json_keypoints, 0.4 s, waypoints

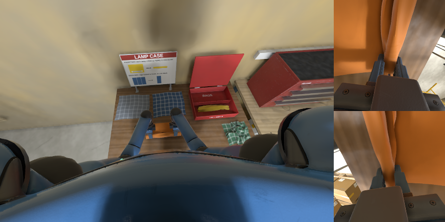R 337 -100 32, -36 1 -93, 93 0 -36, 24. L 337 98 32, -36 1 -93, -93 0 36, 24. Base. Head -6 63. Camera 93 -6 919, 45 -5 -89, -10 -99 0
{"right": {"points": [380.6, -100.6, 144.0, 316.5, -99.9, 40.1, 357.3, -100.0, 24.2]}, "left": {"points": [380.7, 97.3, 143.8, 316.9, 98.0, 39.8, 357.8, 97.8, 24.0]}, "base": [0.0, 0.0, 0.000], "head": [-0.102, 1.098]}

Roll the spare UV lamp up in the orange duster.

{"right": {"points": [409.6, -100.0, 126.9, 323.2, -99.6, 41.7, 352.0, -99.7, 20.1]}, "left": {"points": [410.0, 96.9, 127.3, 323.6, 97.7, 42.1, 352.5, 97.6, 20.4]}}
